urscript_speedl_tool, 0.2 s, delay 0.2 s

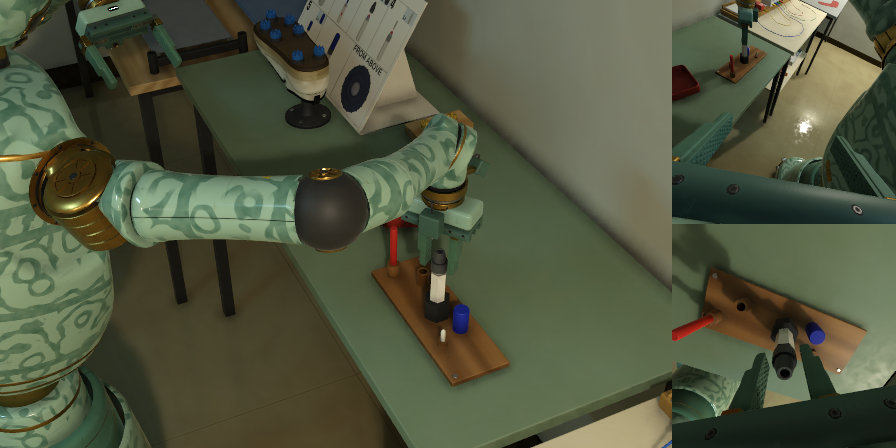R 133 906 1060, 0 100 0, 85 0 -52, 36. L -332 703 1315, 53 55 -65, -75 -5 -66, 110. Camera 1027, -2 62 79, 100 3 0

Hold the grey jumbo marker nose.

speedl(in_tool([0.000, 0.000, 0.000, 0.00, 0.00, 0.00]), a=5) # right
rq_move(172) # right
speedl(in_tool([0.000, 0.000, 0.000, 0.00, 0.00, 0.00]), a=5) # left
rq_move(0) # left
